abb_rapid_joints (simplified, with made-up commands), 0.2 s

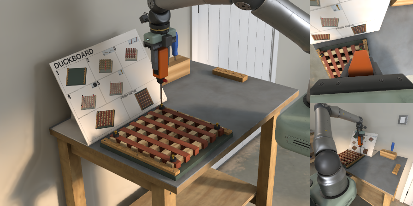R joints -61 50 -64 88 47 71 -3, 565 213 212, 0 1 -100, -12 -99 -1, 42. Torso joints 564. Base. Camera -463 1446 897, 58 -67 -46, -77 -64 -4
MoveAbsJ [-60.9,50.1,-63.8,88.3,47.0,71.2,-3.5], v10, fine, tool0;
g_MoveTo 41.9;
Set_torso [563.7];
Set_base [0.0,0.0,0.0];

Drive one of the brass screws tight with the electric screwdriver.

MoveAbsJ [-60.6,50.8,-63.2,88.6,47.4,70.6,-3.7], v30, fine, tool0;
g_MoveTo 31.9;
Set_torso [562.7];
